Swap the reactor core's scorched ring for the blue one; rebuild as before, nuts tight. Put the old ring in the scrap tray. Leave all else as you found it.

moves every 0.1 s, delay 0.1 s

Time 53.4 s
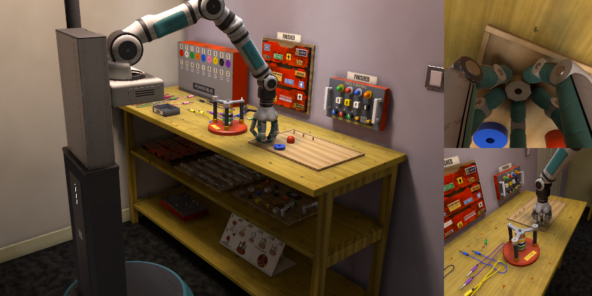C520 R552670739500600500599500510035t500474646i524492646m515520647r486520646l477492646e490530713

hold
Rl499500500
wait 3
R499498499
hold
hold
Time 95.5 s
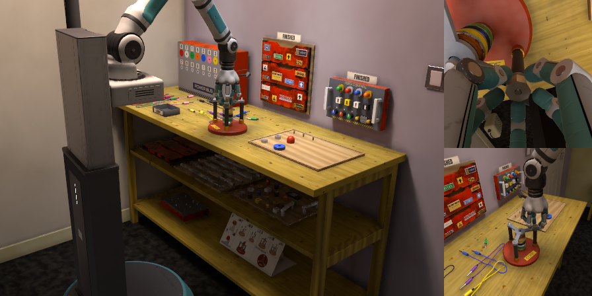C520 R510637769500600499442499418031t500477647i522493647m514519647r486519647l478493647e460500722

Rt500505500i495502500m497496500r503495500l506502500
R500499498500497500500t500505500i499500500m497496500r502497500l506502500
R500499498500487500500t500503498i495502497m497496498r503495497l505502497
R500500498500476500500t500509494i486504492m492490492r509488491l514504491
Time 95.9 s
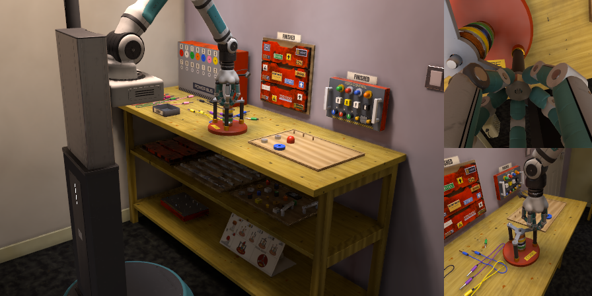C520 R510637769500600500446500416024t500481648i520494648m512517648r487517648l481494648e459500722

R500500498500471500500t500514491i479506487m488483487r514483486l520507486
R500499499500471499500t500512494i484505491m491487491r512487491l517506490
R500498499500481499500t500513494i483506491m491486491r513486490l518506489
Rt500513493i482507490m490485490r513485489l519506488
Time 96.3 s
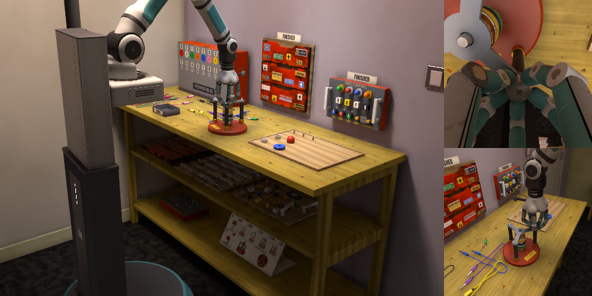C520 R510638769500600500483500401022t500482646i518493646m511516646r488515646l483495646e459500722

hold
hold
R500498498501489500500
R500498498500475500500t500514492i481507488m488483488r514483487l521506487
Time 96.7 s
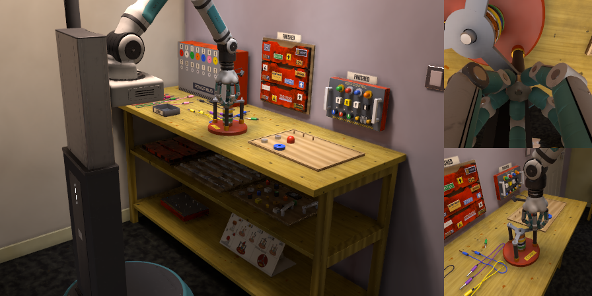C520 R510638769500600500487500401022t500482646i518494646m511516646r488515646l483495646e459500722

R500498498500462500500
R500498499500452500500i482507489m489484489r514484488l520506488
R500498499500447500500
R500498499500446500500
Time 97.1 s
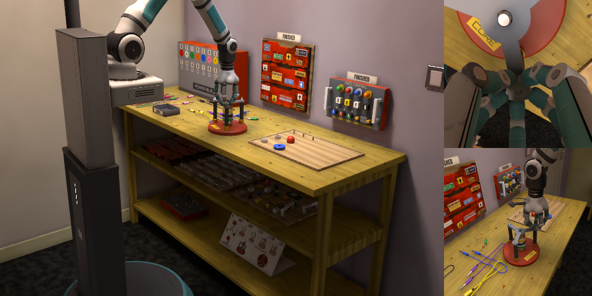C520 R510638769500600500545500411022t500482646i518494646m511516646r488515646l483495646e459500722

R500498499500446500500
R500498499500447500500
R501498499500447500500
R501498499500446500500
